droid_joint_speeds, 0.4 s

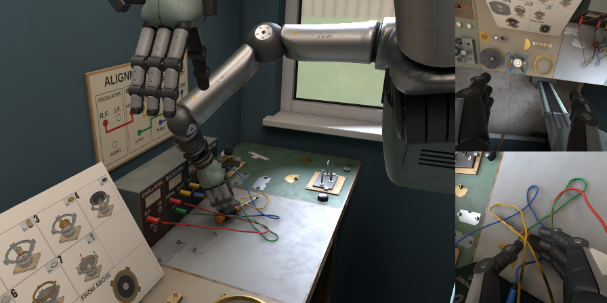R joints 93 1 -140 64 -76 32 42, 515 -206 66, -35 -36 -86, -29 92 -27, 26, tips 0 -23 145, 23 21 146, 0 21 147, -23 21 146. L joints -10 141 41 118 -78 54 -122, 402 273 494, 0 0 -100, 0 -100 0, 126, tips 0 76 145, 23 -74 147, 0 -74 147, -23 -74 147. Torso joints 843. Base. Camera 139 767 622, 34 -87 -37, -93 -36 0

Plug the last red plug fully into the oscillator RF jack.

[-0.04, -0.02, -0.03, -0.07, 0.01, 0.01, -0.03, 0.79, 0.000, 0.000, 0.000, 0.000, 0.000, 0.000, 0.000, 0.000, 0.000, 0.000, 0.000, 0.000, 0.00, 0.00, 0.00, 0.00, 0.00, 0.00, 0.00, 0.00, 0.000, 0.000, 0.000, 0.000, 0.000, 0.000, 0.000, 0.000, 0.000, 0.000, 0.000, 0.000, 0.000, 0.000, 0.000, 0.000]
